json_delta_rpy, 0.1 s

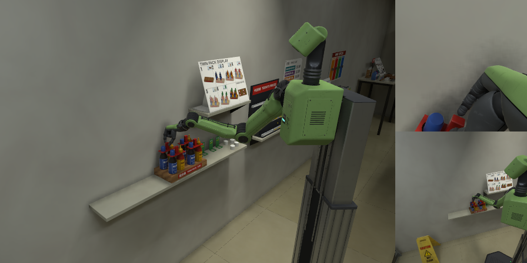R 632 -437 195, 31 -2 -95, 63 -74 22, 12, tips 15 28 125, 15 66 126, 7 44 64, -10 42 58. Base. Camera 559 1091 844, -6 -93 -36, -100 6 2

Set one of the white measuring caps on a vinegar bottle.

{"arm": {"position": {"x": -9.1, "y": -0.9, "z": 6.4}, "rotation": {"roll": -0.7, "pitch": 0.5, "yaw": -0.3}, "grip": 0.15, "middle": {"middle_x": 0.0, "middle_y": -0.2, "middle_z": 1.6}, "ring": {"ring_x": 0.0, "ring_y": -0.6, "ring_z": 2.8}}}
